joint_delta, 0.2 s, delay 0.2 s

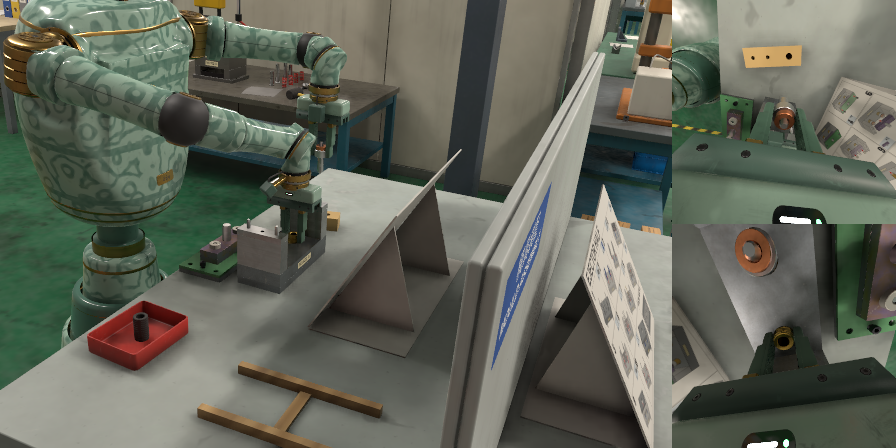R joints 86 1 -107 74 109 -83 11, 461 36 58, 1 0 -100, -100 2 -1, 26. L joints 87 40 -79 106 126 -119 15, 459 173 216, 0 0 -100, 100 -1 0, 29. Torso joints 365. Base. Camera 1040 -1167 687, -34 85 -41, 92 39 5

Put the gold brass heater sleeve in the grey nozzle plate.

R505502501506505495503515 L501500500500501500501486 B500500500
